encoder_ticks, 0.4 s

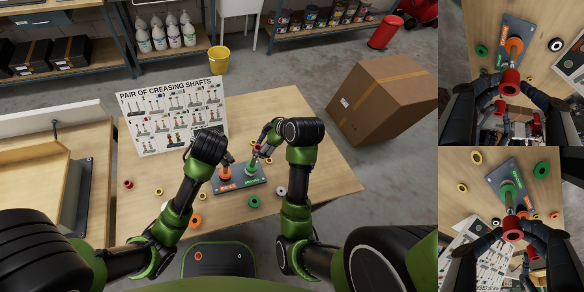R joints -1 1 135 9 -94 -156, 470 -146 244, 3 37 -93, -98 18 3, 24, tips 0 -20 144, 12 21 146, -12 22 146. L joints -37 4 132 -24 -98 -122, 439 -25 244, 13 -35 -93, 91 42 -4, 23, tips 0 20 144, 12 -21 146, -12 -19 146. Torso joints 706. Base. Head 0 58. Camera 101 -1 857, 52 0 -85, 0 -100 0
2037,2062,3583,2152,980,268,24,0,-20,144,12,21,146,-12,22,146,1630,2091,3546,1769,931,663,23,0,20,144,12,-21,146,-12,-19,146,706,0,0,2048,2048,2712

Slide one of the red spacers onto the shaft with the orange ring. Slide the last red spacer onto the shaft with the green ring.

2035,2038,3552,2147,1021,259,9,0,-2,137,12,6,141,-12,6,141,1635,2084,3503,1778,951,672,8,0,2,137,12,-3,140,-12,-4,141,706,0,0,2048,2048,2712
